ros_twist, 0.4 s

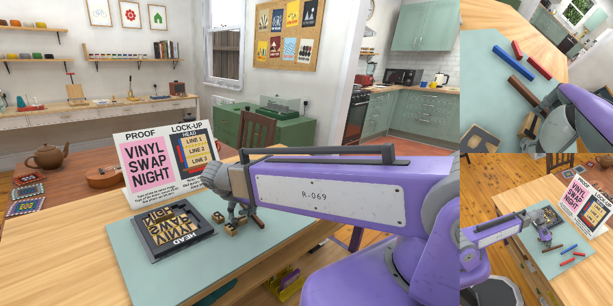R 552 60 33, 0 0 -100, 13 -99 0, 28, tips 15 15 122, 15 80 123, 7 36 87, -8 31 78, -18 32 70. Base. Camera -33 394 550, 83 -41 -38, -43 -90 1

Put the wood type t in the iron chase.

twist: {linear: {x: -0.001, y: 0.000, z: -0.003}, angular: {x: 0.00, y: 0.00, z: 0.00}}
gripper: {position: 0.004}
thumb: {thumb_x: 0.000, thumb_y: 0.029, thumb_z: 0.000}
index: {index_x: -0.002, index_y: -0.020, index_z: 0.000}
middle: {middle_x: 0.000, middle_y: 0.000, middle_z: 0.000}
ring: {ring_x: 0.000, ring_y: 0.000, ring_z: 0.000}
little: {little_x: 0.000, little_y: 0.000, little_z: 0.000}
cmd_vel: {linear: {x: 0.000, y: 0.000}, angular: {z: 0.000}}
